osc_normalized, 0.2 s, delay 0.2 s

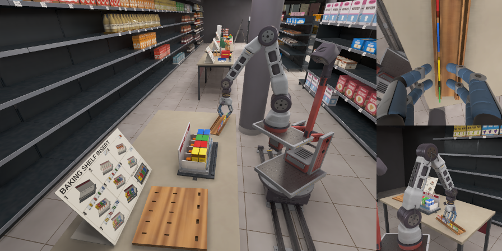R 531 -285 75, 1 0 -100, 60 -80 0, 28, tips 18 -22 146, 18 22 147, -18 22 147, -18 -22 147. Base. Camera 1408 766 747, -41 -77 -49, -87 48 -4

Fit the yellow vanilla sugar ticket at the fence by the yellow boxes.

[-0.001, 0.001, -0.102, 0.001, -0.001, -0.015, 0.70, 0.000, 0.012, 0.000, 0.000, -0.013, 0.000, 0.000, -0.013, 0.000, 0.000, 0.013, 0.000, 0.000, 0.000, 0.000]
